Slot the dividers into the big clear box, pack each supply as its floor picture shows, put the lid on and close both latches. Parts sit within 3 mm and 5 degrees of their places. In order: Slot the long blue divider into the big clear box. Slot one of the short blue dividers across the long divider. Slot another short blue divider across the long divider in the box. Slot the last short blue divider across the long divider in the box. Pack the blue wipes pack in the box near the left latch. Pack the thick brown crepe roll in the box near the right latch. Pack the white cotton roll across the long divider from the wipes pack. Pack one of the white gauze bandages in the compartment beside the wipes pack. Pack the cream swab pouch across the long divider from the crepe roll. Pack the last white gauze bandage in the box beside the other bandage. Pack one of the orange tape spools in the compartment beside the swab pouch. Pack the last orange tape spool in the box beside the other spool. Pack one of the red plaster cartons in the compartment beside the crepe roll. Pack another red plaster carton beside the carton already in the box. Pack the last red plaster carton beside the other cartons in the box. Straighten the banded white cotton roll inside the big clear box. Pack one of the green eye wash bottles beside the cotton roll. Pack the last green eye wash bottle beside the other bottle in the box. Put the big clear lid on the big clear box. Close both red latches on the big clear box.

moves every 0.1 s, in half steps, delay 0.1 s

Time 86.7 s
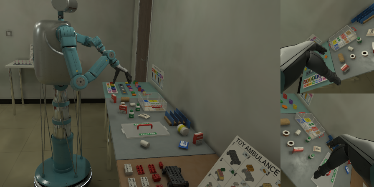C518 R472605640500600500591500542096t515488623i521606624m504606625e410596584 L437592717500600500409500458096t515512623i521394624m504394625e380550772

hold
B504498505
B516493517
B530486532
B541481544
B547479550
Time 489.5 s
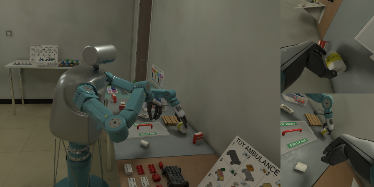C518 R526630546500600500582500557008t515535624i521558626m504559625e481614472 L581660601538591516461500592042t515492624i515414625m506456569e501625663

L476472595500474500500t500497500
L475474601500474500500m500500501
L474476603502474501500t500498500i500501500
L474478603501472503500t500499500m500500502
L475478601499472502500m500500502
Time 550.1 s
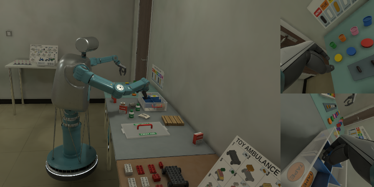C518 R524667733536593508479500598000t515540623i516554625m507544568e465627656 L456650898500600500409500459012t515472624i515434626m506457574e376610847

R504500493
R506500489
R505502491
R501502496
R499500504
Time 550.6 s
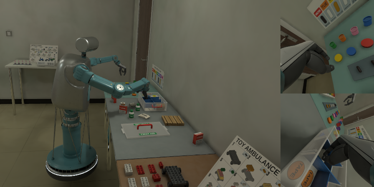C518 R525667731536593508479500598000t515540623i516554625m507544568e465627655 L456650898500600500409500459012t515472624i515434626m506457574e376610847

R497500508
R497500508
R501500503
R506496500
R510494501
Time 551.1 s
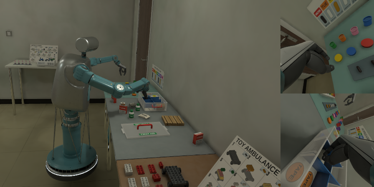C518 R525667732536593508479500598000t515540623i516554625m507544568e465627656 L456650898500600500409500459012t515472624i515434626m506457574e376610847

R510492501
R511492499
R508498501
R504506501
R500506500
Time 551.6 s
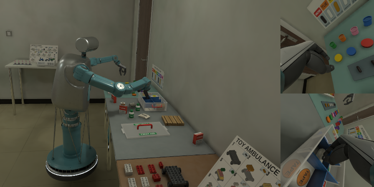C518 R527666732536593508479500598000t515540623i516554625m507544568e466626658 L456650898500600500409500459012t515472624i515434626m506457574e376610847

hold
R501500496
hold
hold
R501498498
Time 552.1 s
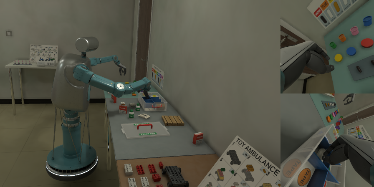C518 R527666732536593508479500598000t515540623i516554625m507544568e466626658 L456650898500600500409500459012t515472624i515434626m506457574e376610847

R500486500
R500468500
R500446500
R500434500e511466491
R500440500
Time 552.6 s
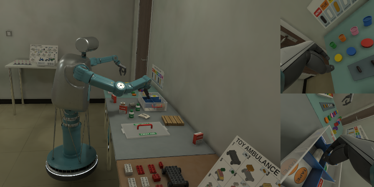C518 R527658732536593508479500598000t515540623i516554625m507544568e468621657 L456650898500600500409500459012t515472624i515434626m506457574e376610847

R500456500
R500478500
R500492500
hold
R500500500
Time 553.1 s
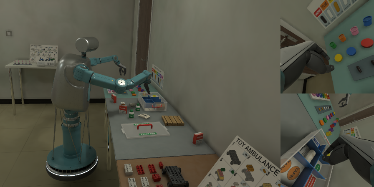C518 R527650732536593508479500598000t515540623i516554625m507544568e469618657 L456650898500600500409500459012t515472624i515434626m506457574e376610847

R502502501
R508506503
R515510507
R516516508501500498500
R513522506
R508536503
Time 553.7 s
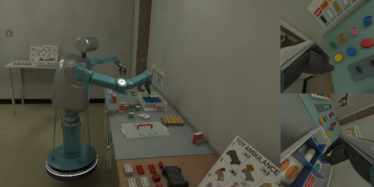C518 R530653733537593508479500598000t515540623i516554625m507544568e468618660 L456650898500600500409500459012t515472624i515434626m506457574e376610847

R502548501
R500552500
R500548500
R500538500
R500526500
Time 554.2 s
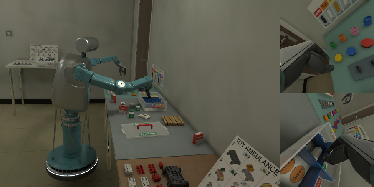C518 R531665733537593508479500598000t515540623i516554625m507544568e467623662 L456650898500600500409500459012t515472624i515434626m506457574e376610847

R500512500
hold
R499500504
R497500508
hold
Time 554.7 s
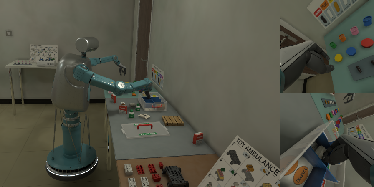C518 R531667734537593508479500598000t515540623i516554625m507544568e466624662 L456650898500600500409500459012t515472624i515434626m506457574e376610847

hold
R500500494
R500500487
hold
hold
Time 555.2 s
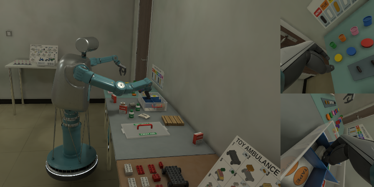C518 R530667733537593508479500598000t515540623i516554625m507544568e466624661 L456650898500600500409500459012t515472624i515434626m506457574e376610847

R499500504
R497500508
hold
R499498502
R500486500
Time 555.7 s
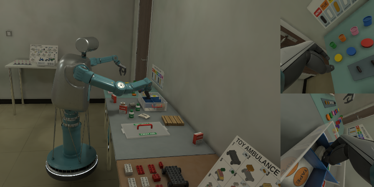C518 R530667734537593508479500598000t515540623i516554625m507544568e466624661 L456650898500600500409500459012t515472624i515434626m506457574e376610847

R500468500
R500444500
R500430500
R500436500
R500454500
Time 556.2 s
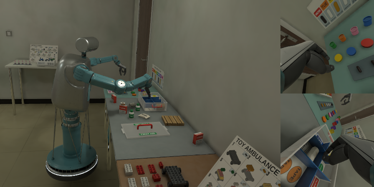C518 R530654734537592508479500598000t515540623i516554625m507544568e468619661 L456650898500600500409500459012t515472624i515434626m506457574e376610847

R500476500
hold
hold
hold
R490514499e498506487
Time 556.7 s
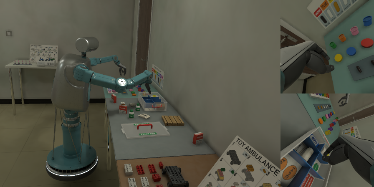C518 R530650734537593508479500598000t515540623i516554625m507544568e469617661 L456650898500600500409500459012t515472624i515434626m506457574e376610847

R482530496
R487544496
R494550498
R497550501
R499544502
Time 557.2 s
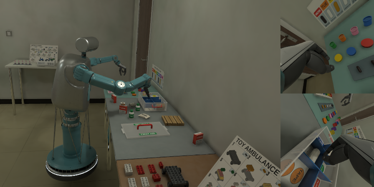C518 R527661733537593508479500598000t515540623i516554625m507544568e467623658 L456650898500600500409500459012t515472624i515434626m506457574e376610847

R500536500
R500524500
R500512500
hold
R501500496
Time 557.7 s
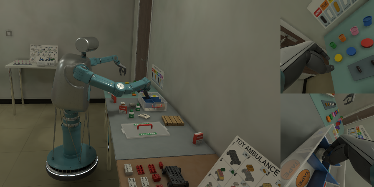C518 R527666733537593508479500598000t515540623i516554625m507544568e466625658 L456650898500600500409500459012t515472624i515434626m506457574e376610847

R502500494
hold
R500498500
R500486500
R500468500
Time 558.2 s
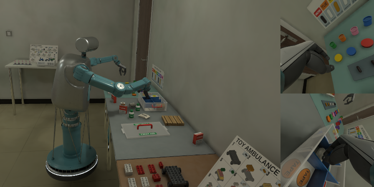C518 R528665733537593508479500598000t515540623i516554625m507544568e466625658 L456650898500600500409500459012t515472624i515434626m506457574e376610847

R500448500
R500434500
R500438500
R500454500
R500476500
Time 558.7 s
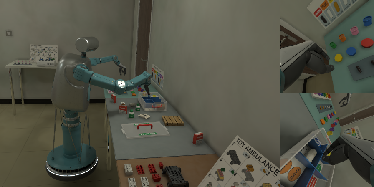C518 R528650732537593508479500598000t515540623i516554625m507544568e468619657 L456650898500600500409500459012t515472624i515434626m506457574e376610847

hold
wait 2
Rt500499501i500502501
Rt500488503i499513503m500497509
Rt500474504i500529504m498511538
Rt500460501i501541500m497540553
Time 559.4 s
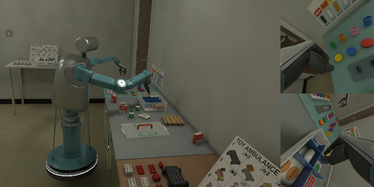C518 R528650732537593508479500598011t515529626i516567628m506541582e468618657 L456650898500600500409500459012t515472624i515434626m506457574e376610847

Rt500460497i505537496m497557544
Ri505523496m499551520
Rt500486497i504512497m501528503
Rm501513499
hold
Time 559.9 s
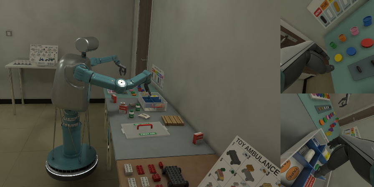C518 R528650732537593508479500598096t515488623i521604625m504605625e468618657 L456650898500600500409500459012t515472624i515434626m506457574e376610847

hold
R496498480501508503500t500504501i500496500m500495500
R494496456501514504500t500509501i500491500m500489500e498504449
R492494428501520504500t500513501i500490500m500488500
R489492412501526504500t500512500i500493499m500489500
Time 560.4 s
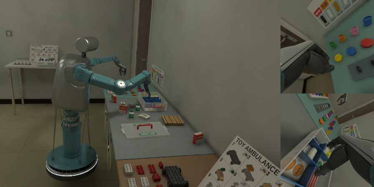C518 R527649724536593505488499599083t515497624i521594626m504596625e468620648 L456650898500600500409500459012t515472624i515434626m506457574e376610847

R487494405502528507500t500504500i500499499m500495500
R486494403502528507500t500501500m500499500
R486498403502530507500t500505500i500496500m500498500
R488498403500530506500t500503500i500497500
R489500401500528506500t500503500
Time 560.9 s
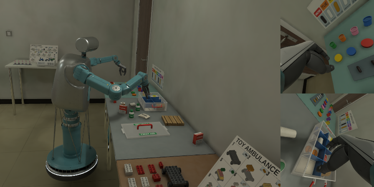C518 R523648698531595497515498599070t515505624i521590625m504590625e461622625 L456650898500600500409500459012t515472624i515434626m506457574e376610847

R489504401502528507500t500499500
R488510403502530507500
R488512403501530509500
R487518405499528508500e454486436
R489526408500528506500
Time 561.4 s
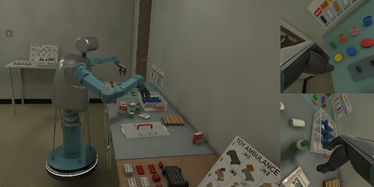C518 R519651671523597491541499591070t515504624i521589625m504589625e449621607 L456650898500600500409500459012t515472624i515434626m506457574e376610847

R490540417501528504500
R491550432501526504500
R495548458501520504500
R498538480501512504500
R500522494499506502500
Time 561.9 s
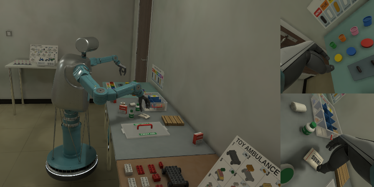C518 R517662656517598488558500581070t515504624i521589625m504589625e440621598 L456650898500600500409500459012t515472624i515434626m506457574e376610847

hold
hold
hold
R502518501
R500538500
R500544500
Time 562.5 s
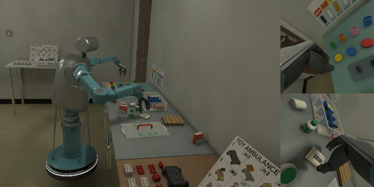C518 R518667656517598487559500581070t515504624i521589625m504589625e440622599 L456650898500600500409500459012t515472624i515434626m506457574e376610847

R499538502
R499530502
R500524500
R501512498
hold
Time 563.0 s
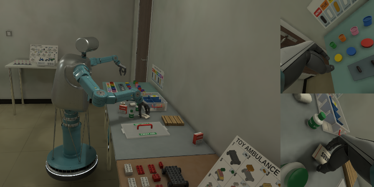C518 R517674656517598487559500581070t515504624i521589625m504589625e439625599 L456650898500600500409500459012t515472624i515434626m506457574e376610847

hold
Rt500505500i500494500m500494500
Rt500511500i500488500m500489500
Rt500512500i500487500m500488500
Rt500511500i500490500m500494500
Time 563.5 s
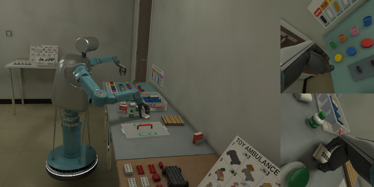C518 R517674656517598488559500581052t515513625i521580625m504580625e439625599 L456650898500600500409500459012t515472624i515434626m506457574e376610847

R500502500t500503500i500498500m500499500
Rt500504500i500497500m500498500
Ri500497500m500497500
Rt500504500i500496500
Rt500504499i500495499m500497499
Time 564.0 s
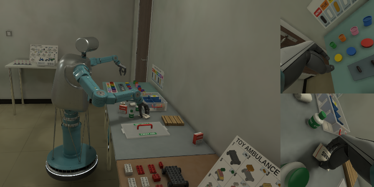C518 R517674656517598488559500581041t515519625i521576625m504576625e439625599 L456650898500600500409500459012t515472624i515434626m506457574e376610847

Rt500504499m500497499
R500494500t500504499i500496499m500497499
R500478500498496499500i500497500
R503456505496486501500m500498500
R506440515493476502500t500501500
